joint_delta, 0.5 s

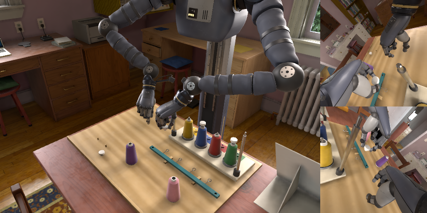R joints 55 37 -117 112 -3 -55 90, 361 -78 101, -1 0 -100, 88 48 0, 23, tips 15 20 124, 15 73 125, 6 43 74, -10 40 66, -21 39 59. L joints 41 40 -86 109 22 -45 38, 406 54 141, 1 0 -100, -69 72 0, 10, tips 15 -30 124, 15 -65 125, 7 -45 63, -10 -42 56, -22 -42 51. Torso joints 875. Base. Camera 1048 582 746, -65 -56 -52, -65 76 -1

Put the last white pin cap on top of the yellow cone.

R565463512290614681462499t500500500i500500500m500500500r500500500l500500500 L454737496648482596491490t502486496i502513496m500500500r499499499l500499499 B500500500
